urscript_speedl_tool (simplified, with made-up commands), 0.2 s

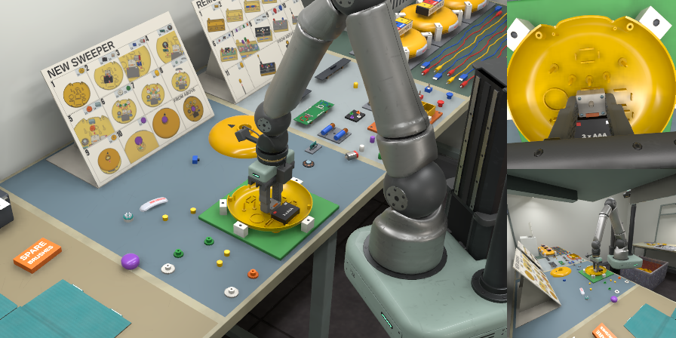R 43 1078 1397, 0 100 0, 61 0 80, 33. Base. Camera 1112, 0 58 82, 100 0 0

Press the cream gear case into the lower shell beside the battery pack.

speedl(in_tool([0.000, 0.000, 0.000, 0.00, 0.00, 0.00]), a=5)
rq_move(253)
set_base([0.000, 0.000, 0.00])
